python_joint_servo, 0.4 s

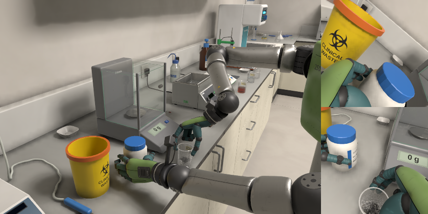R joints 89 29 -108 117 35 -81 144, 530 -40 963, 25 37 -89, 82 -57 0, 51, tips 15 12 124, 24 78 125, 6 79 126, -10 40 66, -22 39 59. L joints 68 31 -94 74 -71 -8 -131, 699 7 964, 17 -95 -27, -98 -18 1, 96, tips 15 11 123, 21 -100 126, 4 -105 125, -12 -105 122, -28 -103 103. Camera 623 745 1448, -1 -92 -38, -100 1 0
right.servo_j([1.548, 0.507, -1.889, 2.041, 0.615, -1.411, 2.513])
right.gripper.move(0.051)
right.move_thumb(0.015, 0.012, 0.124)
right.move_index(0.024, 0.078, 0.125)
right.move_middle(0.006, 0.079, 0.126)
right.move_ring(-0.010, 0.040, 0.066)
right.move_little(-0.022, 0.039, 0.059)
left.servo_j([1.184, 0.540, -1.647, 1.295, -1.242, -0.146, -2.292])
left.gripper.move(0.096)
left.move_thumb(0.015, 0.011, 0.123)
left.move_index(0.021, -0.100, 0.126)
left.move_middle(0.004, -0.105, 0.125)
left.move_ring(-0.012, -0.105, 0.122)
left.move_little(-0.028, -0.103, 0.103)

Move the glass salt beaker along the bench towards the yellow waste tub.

right.gripper.move(0.032)
right.move_thumb(0.017, 0.044, 0.118)
right.move_index(0.023, 0.062, 0.123)
right.move_middle(0.005, 0.064, 0.122)
right.move_ring(-0.010, 0.040, 0.062)
right.move_little(-0.021, 0.039, 0.056)
left.move_index(0.021, -0.104, 0.124)
left.move_ring(-0.012, -0.104, 0.122)
